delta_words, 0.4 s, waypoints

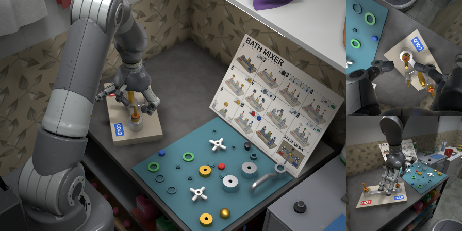R -122 1209 1253, 0 100 0, -88 0 47, 47, tips 0 -36 158, 30 124 157, 0 34 160, -30 121 160. Base. Camera 1343, 0 71 71, 100 0 0

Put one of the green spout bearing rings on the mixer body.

R right 50 down 66 near 122 ccw 6 open 1t500500500i500500501m500500500r500504496 B500500500
